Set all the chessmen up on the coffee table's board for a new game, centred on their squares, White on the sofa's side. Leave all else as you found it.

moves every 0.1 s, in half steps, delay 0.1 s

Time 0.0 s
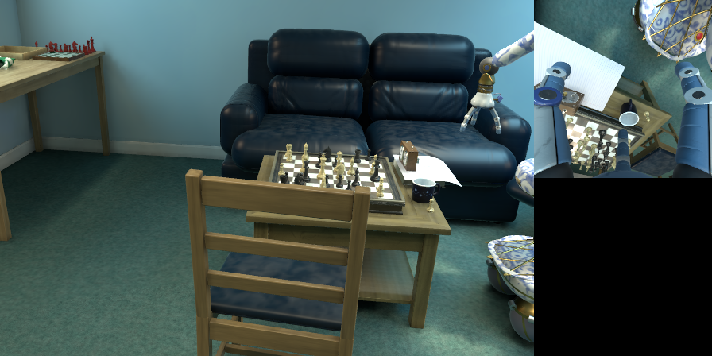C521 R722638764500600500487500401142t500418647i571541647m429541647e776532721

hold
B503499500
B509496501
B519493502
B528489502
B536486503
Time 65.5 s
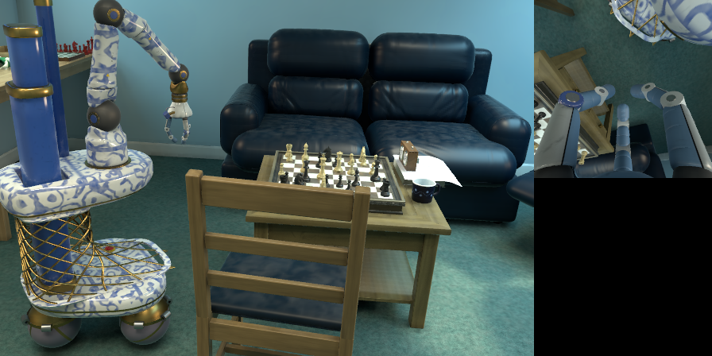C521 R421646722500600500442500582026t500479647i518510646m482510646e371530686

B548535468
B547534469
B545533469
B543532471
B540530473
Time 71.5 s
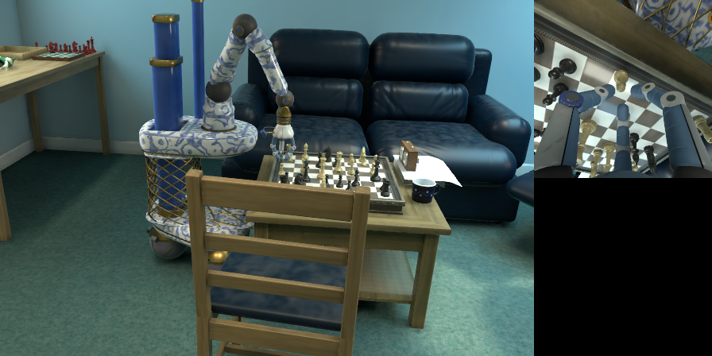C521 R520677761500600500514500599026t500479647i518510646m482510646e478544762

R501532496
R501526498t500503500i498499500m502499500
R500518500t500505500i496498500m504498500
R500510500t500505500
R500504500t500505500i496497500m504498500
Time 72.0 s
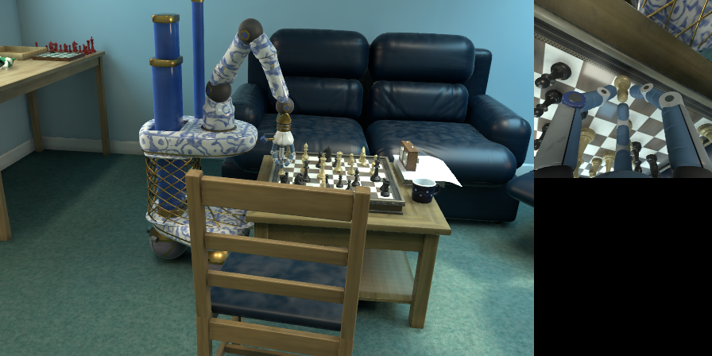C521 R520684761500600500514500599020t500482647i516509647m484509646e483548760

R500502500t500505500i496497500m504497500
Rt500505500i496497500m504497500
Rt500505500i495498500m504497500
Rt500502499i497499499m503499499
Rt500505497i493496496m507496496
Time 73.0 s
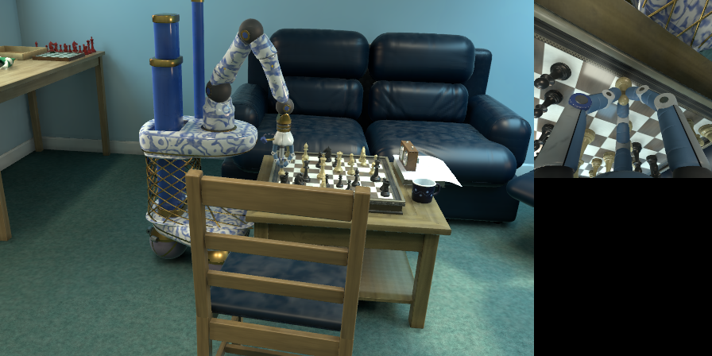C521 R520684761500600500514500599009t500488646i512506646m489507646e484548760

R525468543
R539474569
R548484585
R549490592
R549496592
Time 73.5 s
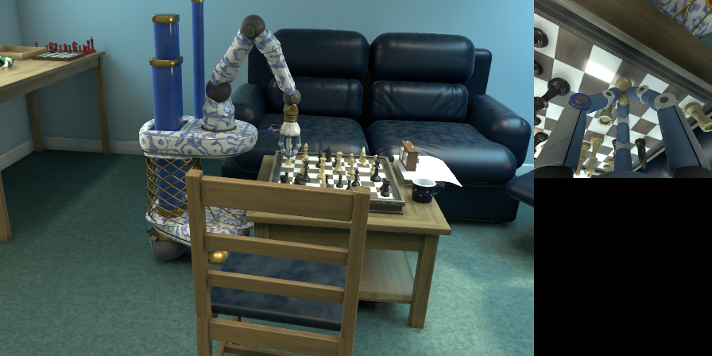C521 R529677777500600500514500599009t500488646i512506646m489507646e486545768

R549496592
R549496592
R547500587
R537510567
R525518543
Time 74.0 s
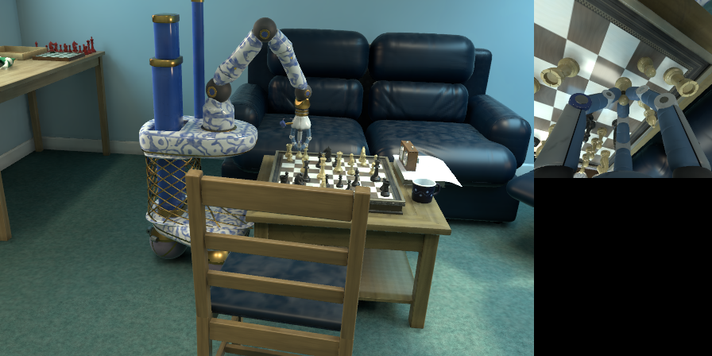C521 R542677801500600500514500599009t500488646i512506646m489507646e497548779

R511514521e518514504
Re506506496
hold
hold
R499510497500508500500
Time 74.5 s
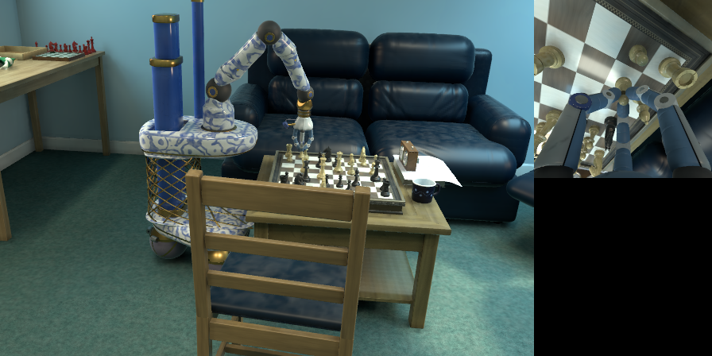C521 R544679805500600500514500599009t500488646i512506646m489507646e502551781

R499520496500514500500
R499522497500514500500
R499518497500508500500t500505498i493497497m507496497
R498514499t500502499i498499499m502499499
R500508500t500499500i501500500m499500500
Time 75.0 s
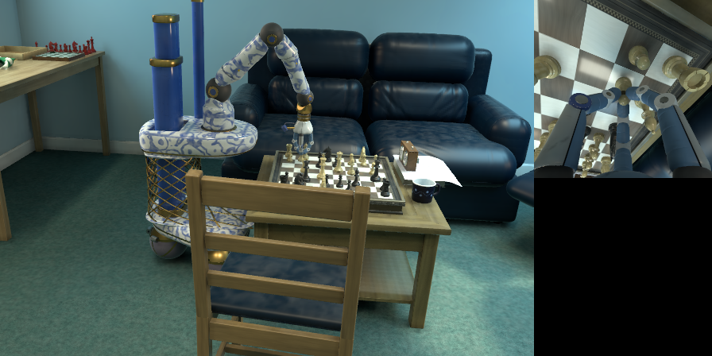C521 R544684804500600500523500597010t500488646i512507646m488507646e504553782

R500504500t500499500i501500500m499501500
Rt500498500i501501500m498501500
Rt500498500i502501500
Rt500493500i505503500m495503500
hold
Rt500495500
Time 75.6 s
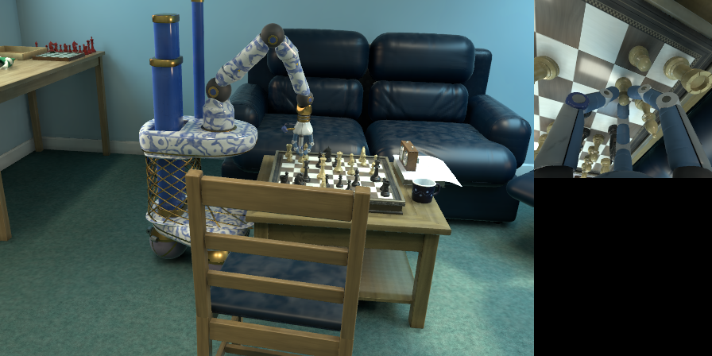C521 R544685804500600500522500597017t500484647i515508647m486509646e505554782

R500496500
R500484500m499500500
R501470503t500498500i501501500m498501500
R505450510500496500500
R510434520500490500500i501501500
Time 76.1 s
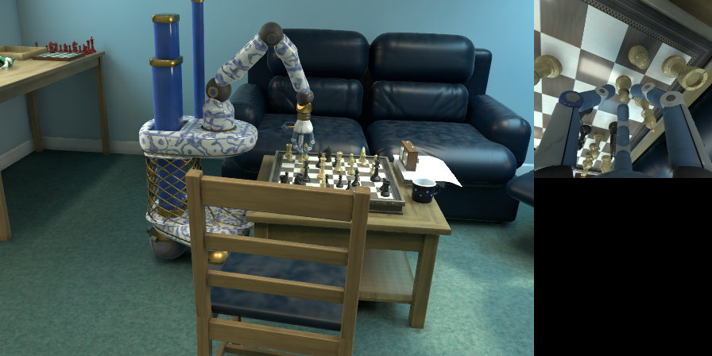C521 R544681804500600500522500597026t500479647i518510647m482511646e503552782

R518440538500478500500
R525458554500470500500
R524486551500472500500
R517504536500480500500
R508508518
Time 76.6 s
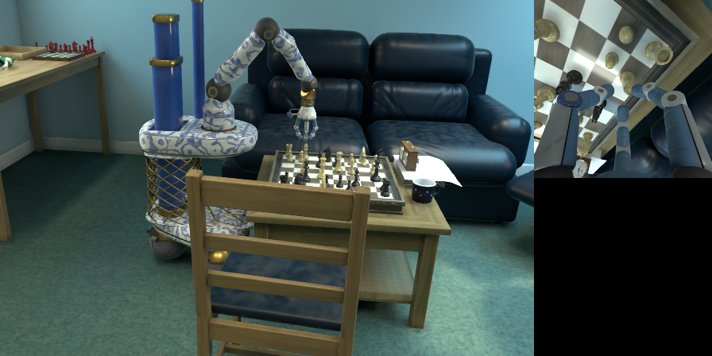C521 R549669814500600500504500600029t500477647i519511647m480512647e500549784

hold
hold
hold
R500514500
R500528500
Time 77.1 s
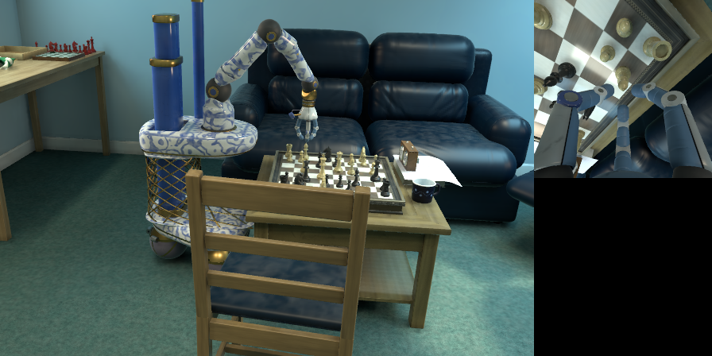C521 R550671817500600500500500600029t500477647i519511647m480512647e502550785

R500536500
R499538502
R500532500
R500526500t500503500i497498500m502499500
R500516500t500505500i495497500m504497500
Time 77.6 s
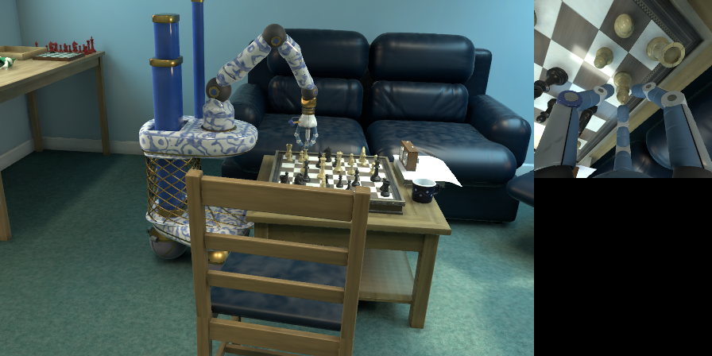C521 R550680817500600500500500600029t500478647i519511647m480512647e507555786

R500510500t500505500
Rt500505500i495497500m504497500
Rt500505500i495497500m504498500
R500500500t500505500i495497500m505498500
Rt500505500i495497500m505498500
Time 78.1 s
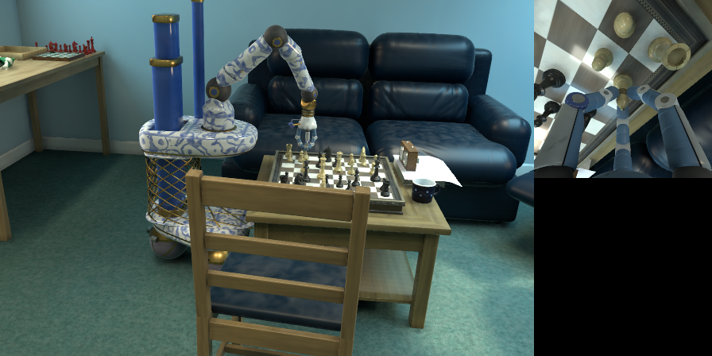C521 R550682817500600500500500600014t500485647i512507647m486508647e508556786

Rt500499500i499500499m502499500
Rt500503498i494497497m504497498
Rt500507496i490494494m508495495
hold
R500498500t500506497i493496496m507497496
R502486501
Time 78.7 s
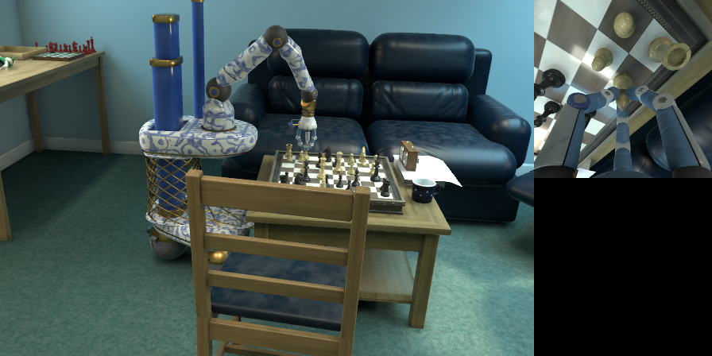C521 R550682817500600500500500600010t500487646i511506647m488507647e508556786

R506476500
R525474501t500505498
R544478503
R545488504
R537498503
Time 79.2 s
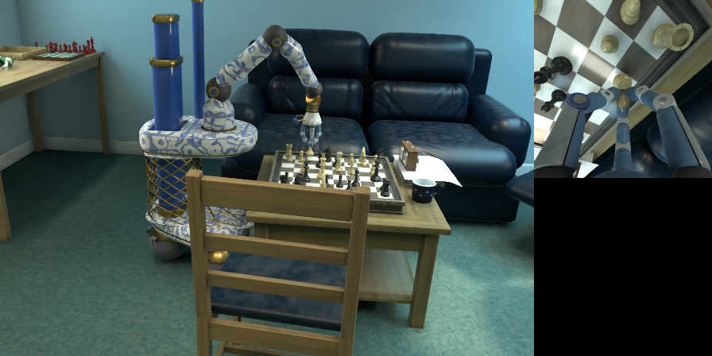C521 R556676817500600500500500600011t500487646i511506647m488507646e508556785

R521502501
hold
R500498500
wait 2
R500500500
R500506500
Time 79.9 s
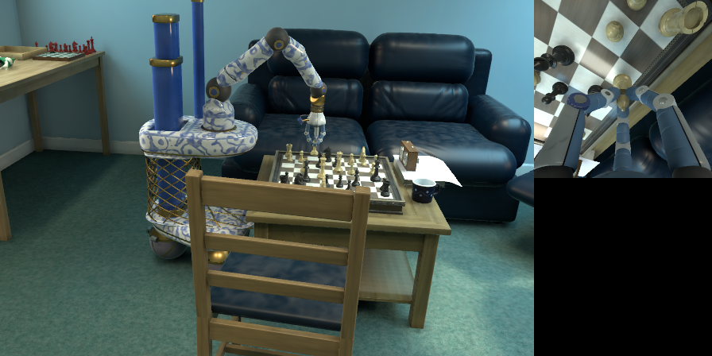C521 R560677817500600500500500600011t500487646i511506647m488507646e510558785

R498516499
R496520501
R497520501
R498516499t500503499i496497498m503498498
R500512500t500499500i499500500m501500500
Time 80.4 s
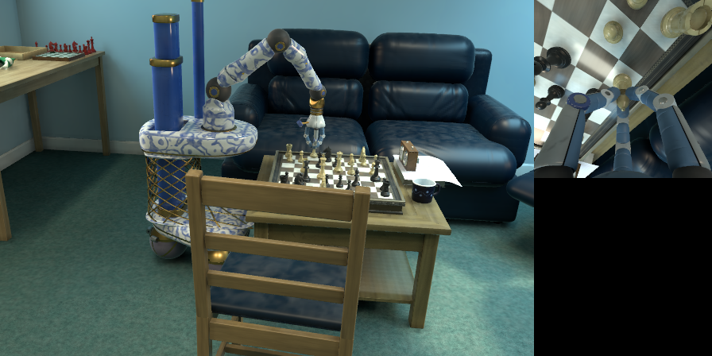C521 R559680817500600500500500600011t500487646i511506647m488507646e512560786

R500506500i501501500m499501500
Rt500498500i502501500m499501500
Rt500498500i502501500m498501500
Rt500497500i503502500m497502500
Rt500493500i508505500m493504500
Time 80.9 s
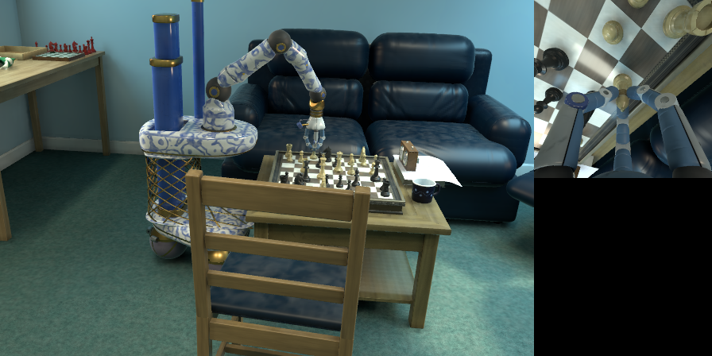C521 R559682817500600500500500600016t500484647i513508647m486508647e512560786

Ri507504500
Ri505502500m497502500
R500496500i501501500
R500482500
R505464498504502499500t500497500i503502500m498502500
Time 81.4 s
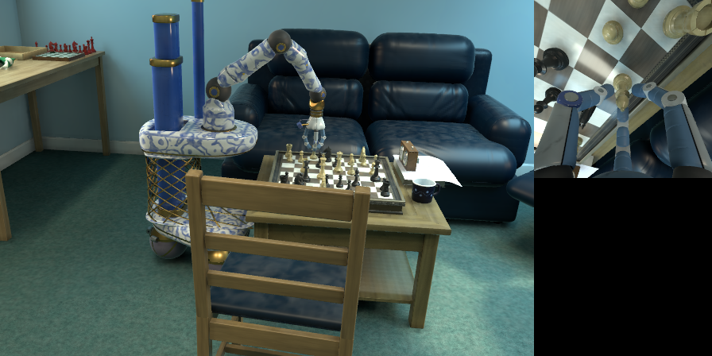C521 R559682817500600500500500600029t500478647i520511647m480511646e512560786

R519442490511506500500t500494500i505502500m496503500
R536436477518512498500t500495500
R558452464529518498500
R568478459537522497500
R558502464532518499500m499500500
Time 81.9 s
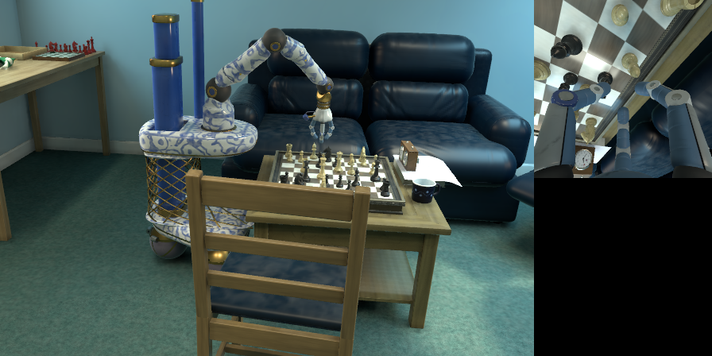C521 R568669812503599516510484598039t500472647i524514647m476514647e507558776

R538514478522512499500
R519514490511506500500
hold
hold
R499502502
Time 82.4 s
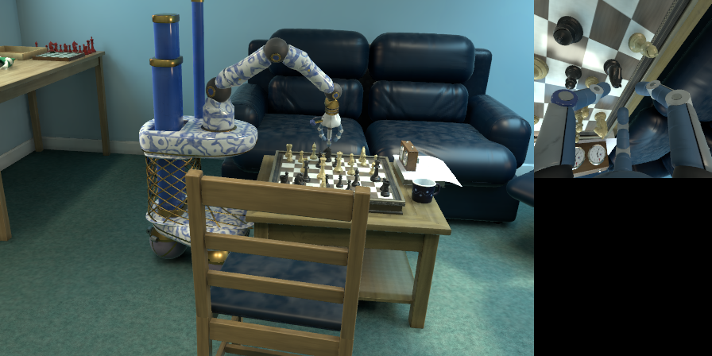C521 R575671808505596529517471594040t500472647i524514647m476514647e509566765

R500522500
R500542500e515526493
R500558500
R500562500
R499554502
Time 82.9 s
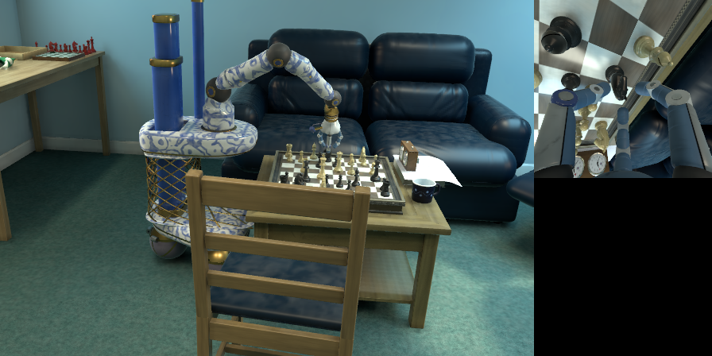C521 R575680808504596529517471594040t500472647i524514647m476514647e512571764

R498540499t500503500i497499500m502499500
R498524499t500505500i495497500m504498500
R500512500t500505500i495497500
R500504500t500505500i495497500m504497500
R500502500t500505500i495497500m504497500
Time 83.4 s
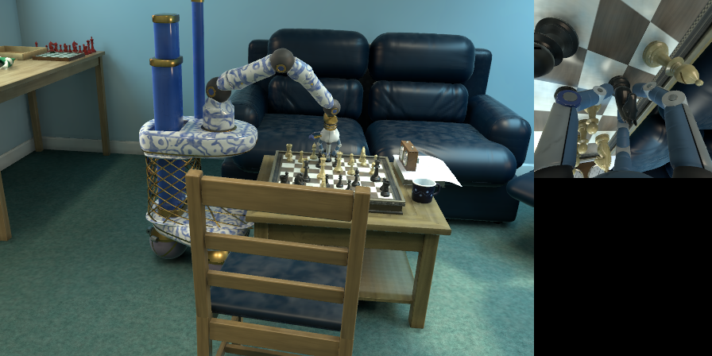C521 R575688808505596529517471594031t500477647i520511647m479512647e515576764

Rt500505500i495497500m504497500
Rt500500499i499500499m505498500
Rt500499500m505498500
Rt500502499i496497498m501499499
Rt500507498i491495497m504497497
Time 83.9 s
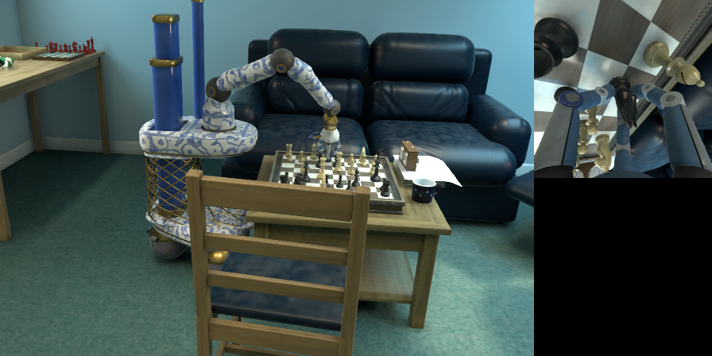C521 R575688808505596529517471594025t500479647i518511647m484509647e515576764

Rt500508497i490494496m505497496
R500496500t500507498m506497497
R501480498m507497497
R501460496500502500500i492494496
R505432485498508499500t500505498i493494497
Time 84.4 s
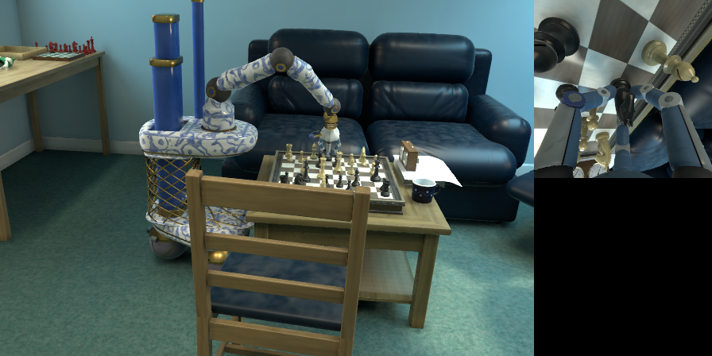C521 R575686808505596529517471594021t500482646i516510647m484508646e515575764

R509414469497516503500
R516412450496528505500
R522424434494538506500t500506497i492494496
R526440418494544506500t500507497i490493495m508497497
R532454407494550506500t500508497m509496497
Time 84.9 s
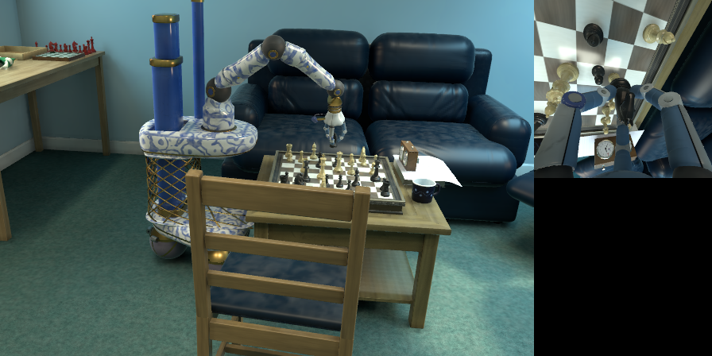C521 R579665796508597523540475588021t500482646i516510647m484508646e506564765

R534470402494554504500i490492495
R532482399492556504500t500507497i491493495m507497497
R533492397493556502500t500506497i492493496m506497497
R532498399493556502500i492494496m506498497
R533502397494558500500i491493496m507497497
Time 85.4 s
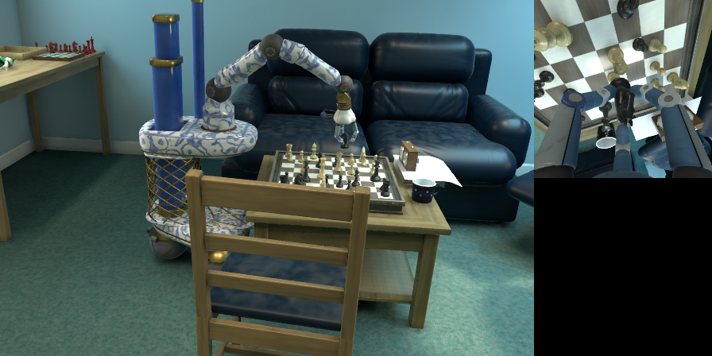C521 R588659769514598513578481559020t500481646i516509647m485508646e505562764

R533506397494558498500t500507497i490493495m508497496
R533510397495558496500t500508497
R535510398496558494500
R535514398496556492500
R533518397499556491500
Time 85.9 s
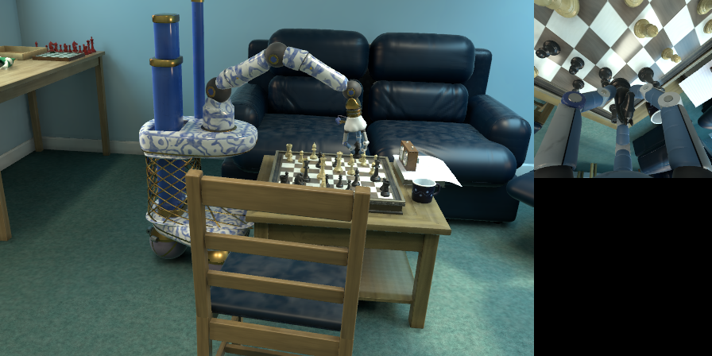C521 R597661742520598501597480512020t500482646i516509647m485508646e510570762

R532526401499556491500
R531536403497554490500
R529554413498548489500
R525566426500540489500
R517568453500526494500
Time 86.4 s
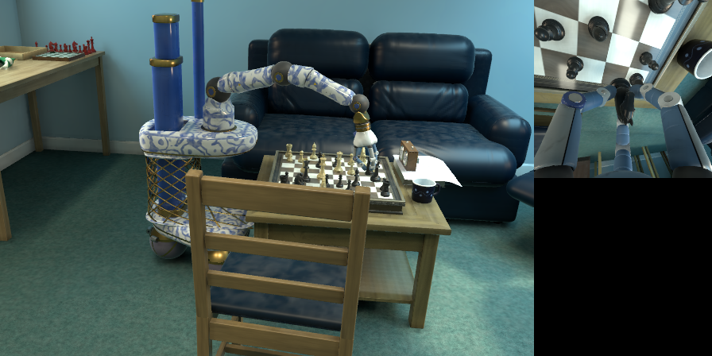C521 R604670716525596490590473467020t500482646i516509647m485508646e517588757

R508556477499512497500
R504532495
R501512498t500505498i493494497m504498499
hold
hold
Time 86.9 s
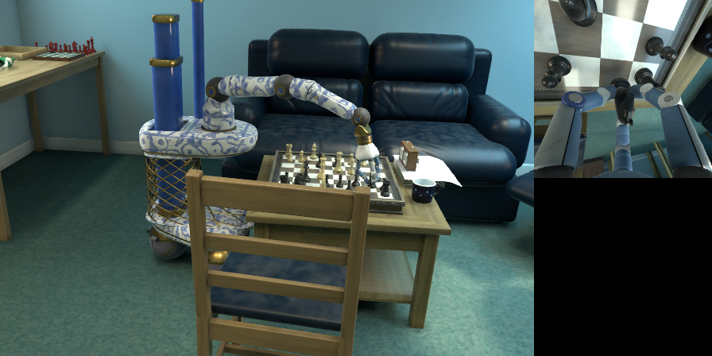C521 R606680712526596488587471459021t500481647i516509647m485508646e519600756

R501516504502500501500
R502530507506500502500
R500536506505500504500
R499530504503500503500t500504498i494496497m504498498
R499520502t500501499i498498499m501499499
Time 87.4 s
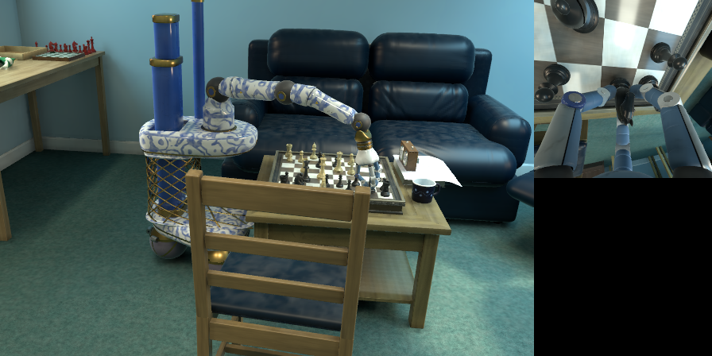C521 R606686713524597490587474459021t500481647i516509647m484508646e520606756

R500510500t500499500i501500500m499500500
R500504500t500499500i501501500m499501500
Rt500498500i502501500m499501500
Rt500497500i502501500m498501500
Rt500494500i506503500m495503500
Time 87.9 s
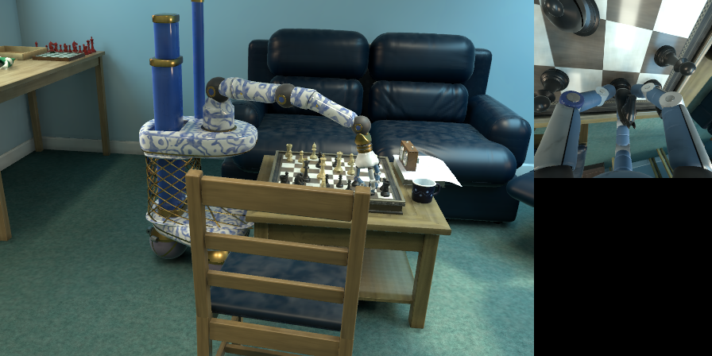C521 R606688713524597491587474458026t500479647i518511648m482510647e521609756

Rt500493500i506503499m493504500
R500498500t500495500m495503500
Rm497502500
hold
R500492500
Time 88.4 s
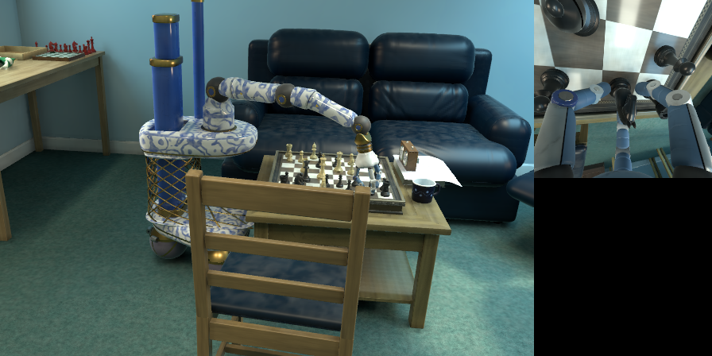C521 R606688713524597491587474458040t500472647i524514647m476513647e521609756

R500476500
R496454501499498502500t500505500i496498500m504498500
R490430503499496504500
R475424506497488508500t500505500i496498500m504498500
R451434512493478514500t500502499i498499499m502499499e474406497
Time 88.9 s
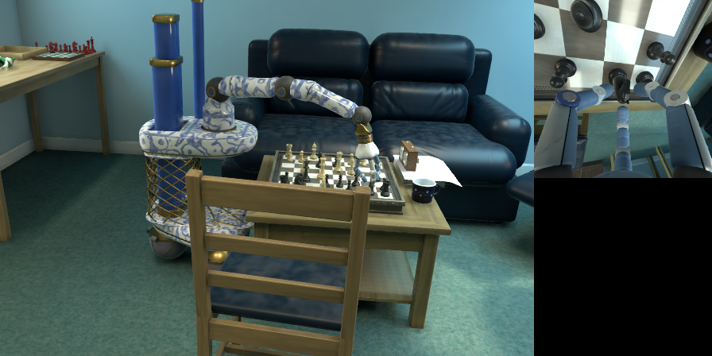C521 R605677713523597490589475461033t500476647i521513647m479512647e520602756

R433462516491470520500t500505498i494496497m507496497
R421496518489466524500t500501500i499499500m501500500
R430522517492468523500t500503500i496498499m504498499
R451530512494478517500t500505499i494496498m506497498
R472526507497488509500t500499501i501500501m499501501
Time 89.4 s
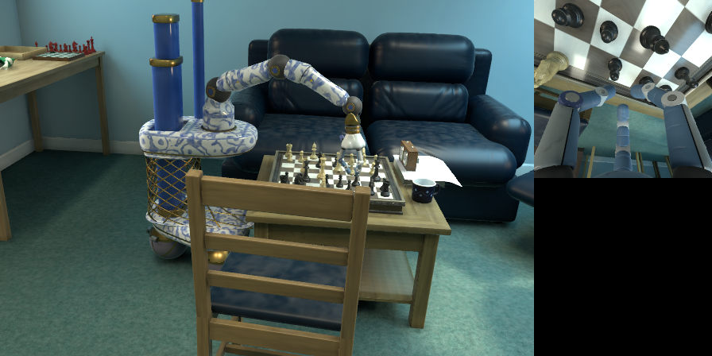C521 R587673717509599486599489487023t500481646i517510645m483510645e513581756

hold
hold
Rm498501501
hold
R500510500
R502526501
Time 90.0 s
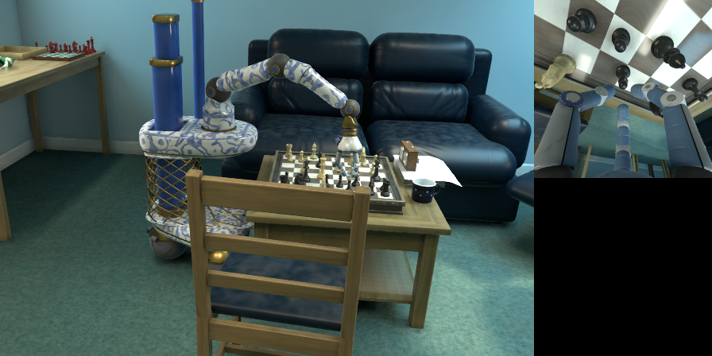C521 R585676718507599486599492490026t500479647i518510646m482511646e513580757

R502534501
R500534500
R500526500t500505500i496498500m504497500
R500516500
R500506500t500506500i496498500m504497500
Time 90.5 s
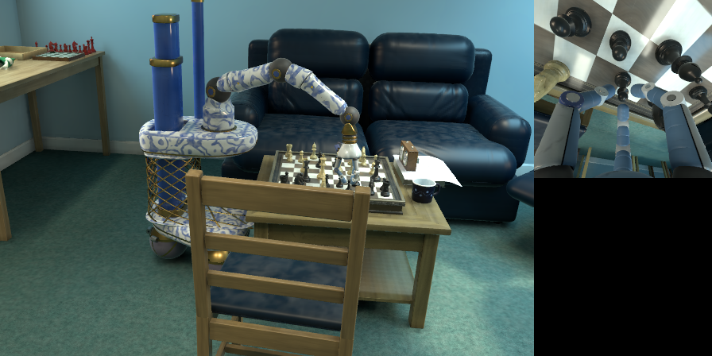C521 R585683718507599486599492490025t500480647i518510646m482510647e515585756

Rt500505500i496498500m505498500
Rt500505500i496498500m505498500
Rt500505500i496498500m505498500
Rt500502499i498499499m502499499
Rt500504497i494497496m506496496
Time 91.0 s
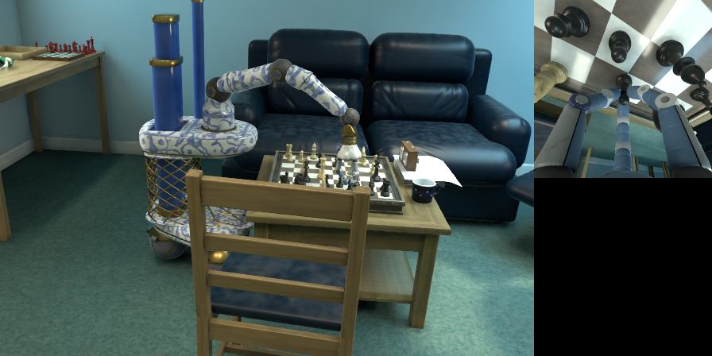C521 R585684717507599486599492490012t500487647i513508647m488507647e515585756

Rt500507495i490494494m510494493
Rm510494494
Rt500507497m509495495
R502492501500498500500
R508476503500496500500
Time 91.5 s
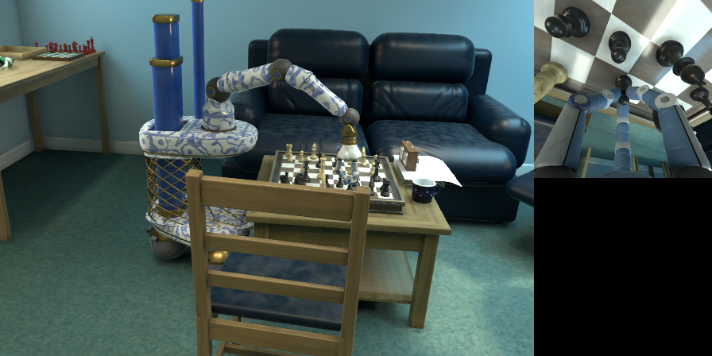C521 R585684718507599486599492490009t500488646i512507646m489506646e515585756

R520458509500488500500
R541442517500478500500
R559438524499466502500
R575442529500458500500
R575472529500458500500
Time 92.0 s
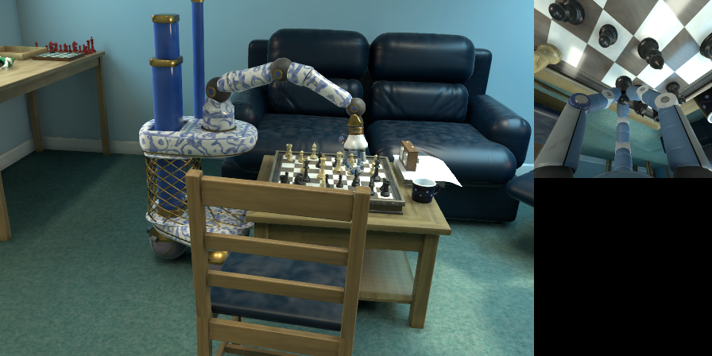C521 R593673721508599487600492506009t500488646i512507646m489506646e516585758

R565518526500464500500
R546550519500474500500
R524556511
R508540503499496497500
R503520499
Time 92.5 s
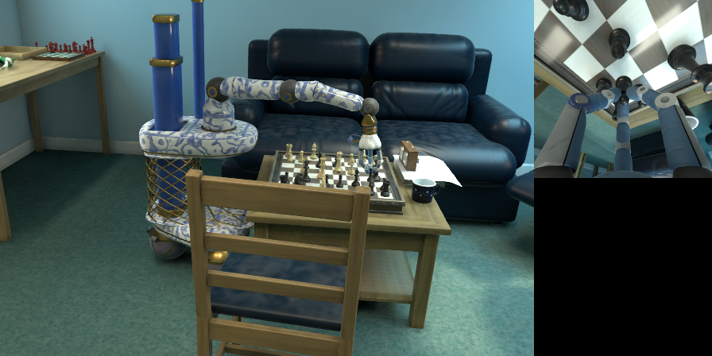C521 R607676727511599490594493533009t500488646i512507646m489506646e525608764

hold
hold
hold
R497510501500492500500
R494520504500486500500
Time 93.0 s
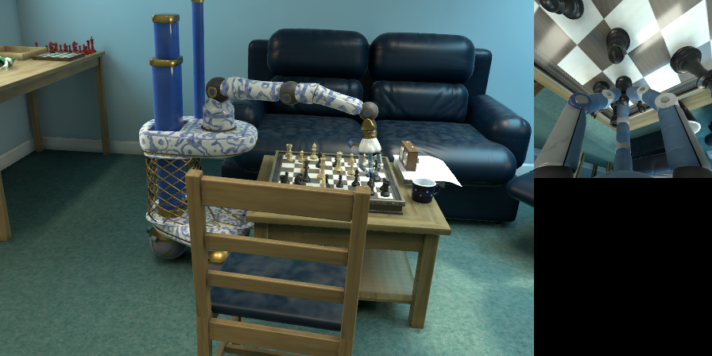C521 R608679727512599490594492533009t500488646i512507646m489506646e525608763

R494522504500488500500
R497518503500492500500t500505498i494496497m506497497
R498514499t500502499i498499499m502499499
R498508499t500499500i501500500m499500500
R500504500i501501500m499501500
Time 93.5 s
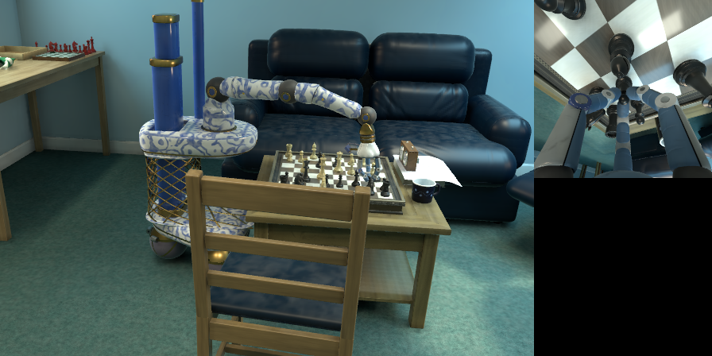C521 R607684727513599490591492541010t500488646i512507646m489507646e524607762

Rt500498500i502501500m499501500
Rt500497500i503501500m498501500
Rt500493500i506503500m496502500
Rt500493500m494503500
Ri503502500m496502500
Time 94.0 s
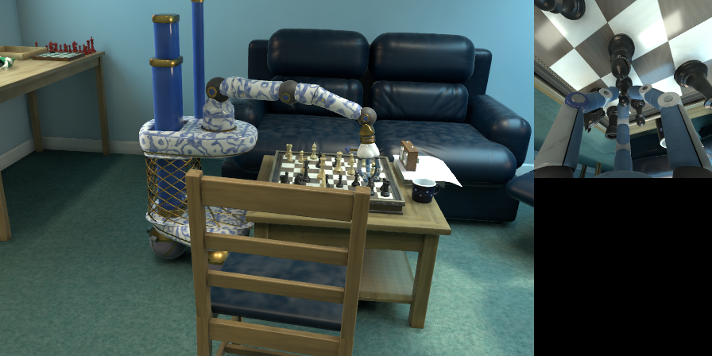C521 R607684727513599491591492541018t500484646i516509646m485508646e524607762

R500496500
R497484501
R495470502502502501500t500498500i501501500m499501500
R487452508504510501500
R477438515506518502500m499501500
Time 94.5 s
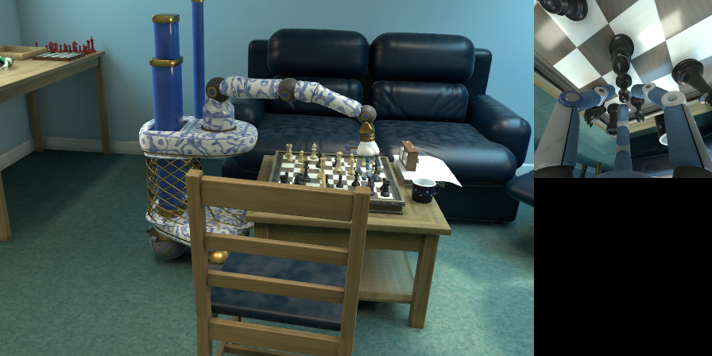C521 R606681728513599491591492541027t500479646i519511646m482511646e523604762

R463438525509528503500
R453454530511536504500
R459478525509532503500
R470498519508522503500
R485506512504512501500
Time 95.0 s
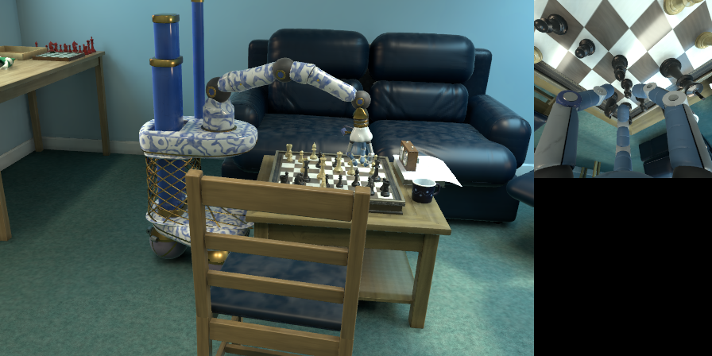C521 R597669734509599495598492517029t500477646i520512646m481511647e517584761

hold
hold
hold
R500514500
R500528500
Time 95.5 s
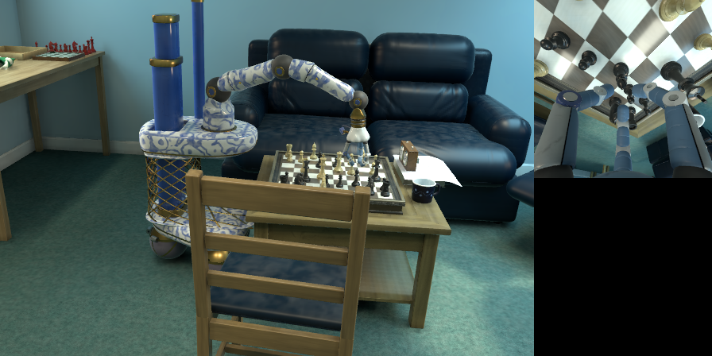C521 R595670735509600496599492511029t500477646i520512646m481511647e516582761

R500536500
R500538500
R501534498
R500526500t500502500i499499500m502499500
R500516500t500504500i497498500m504497500
